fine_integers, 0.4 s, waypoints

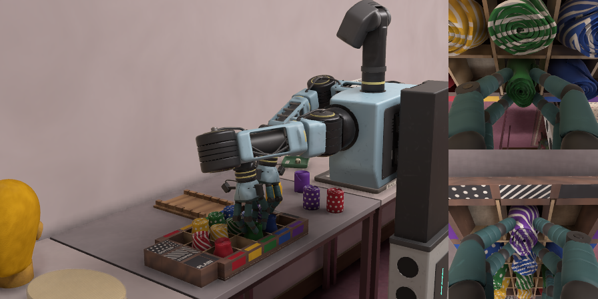R 368 92 891, 1 19 -98, -100 3 0, 20, tips 19 -17 131, 19 20 131, -19 18 132, -19 -16 131. L 300 226 891, -19 0 -98, -3 -100 0, 20, tips 19 15 131, 19 -21 131, -19 -17 132, -19 16 131. Base. Camera -633 1519 1536, 60 -76 -25, -78 -62 -2
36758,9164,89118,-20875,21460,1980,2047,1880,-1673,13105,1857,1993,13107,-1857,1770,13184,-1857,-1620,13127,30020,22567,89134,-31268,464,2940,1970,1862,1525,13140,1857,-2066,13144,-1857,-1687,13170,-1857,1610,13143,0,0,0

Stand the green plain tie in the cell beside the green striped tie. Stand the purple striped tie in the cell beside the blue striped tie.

36750,9148,89364,-20829,21434,1965,6656,1880,-4122,13106,1857,4129,13120,-1857,4171,13111,-1857,-4142,13131,29969,22587,89414,-31268,466,2940,6770,1862,4170,13138,1857,-4171,13104,-1857,-4116,13134,-1857,4173,13107,8,-7,1
